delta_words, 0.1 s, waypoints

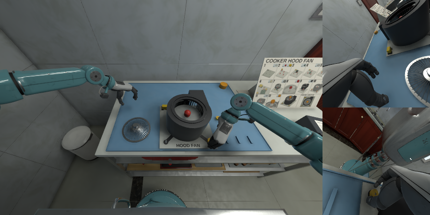R 242 500 218, -14 99 9, -55 0 -84, 18, tips 16 23 124, 15 70 125, 7 43 74. L -183 428 430, 0 100 0, -78 0 -63, 60, tips 15 -9 124, 24 -84 125, 7 -84 125. Base. Head 0 49. Camera 1332, 0 75 66, 100 0 0

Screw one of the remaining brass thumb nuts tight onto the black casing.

R left 2 away 6 ccw 7 close 1t498500500i500498500m500500500 L right 1 up 1 near 1 tipright 1 close 1t501501500m500500500 B500500500 E499501
